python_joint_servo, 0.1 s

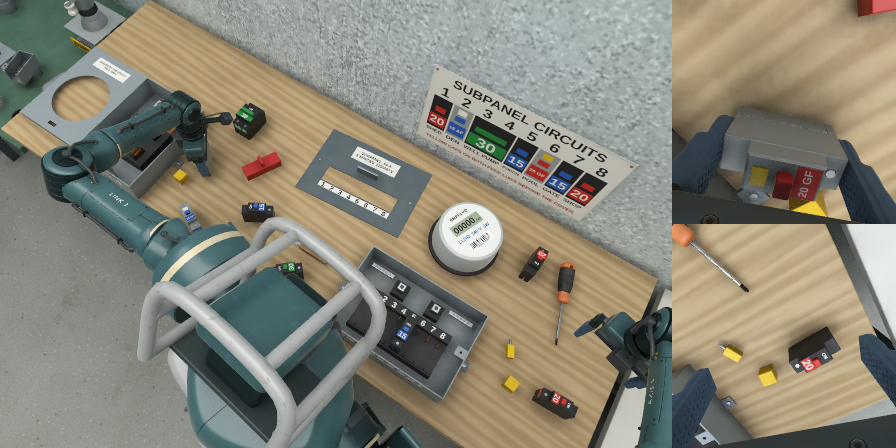R joints 119 48 -125 79 -69 82 26, 529 -345 1022, 0 0 -100, -4 -100 0, 110. L joints 81 109 -104 96 91 -68 -48, 234 614 855, 0 0 -100, -56 -83 0, 76. Torso joints 392. Base. Camera 26 -137 1977, 28 31 -91, 76 -65 1
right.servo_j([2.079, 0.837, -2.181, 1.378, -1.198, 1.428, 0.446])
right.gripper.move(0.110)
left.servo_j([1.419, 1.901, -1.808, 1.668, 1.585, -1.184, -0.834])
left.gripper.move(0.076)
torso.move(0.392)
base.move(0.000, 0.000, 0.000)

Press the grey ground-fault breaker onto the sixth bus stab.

left.gripper.move(0.065)
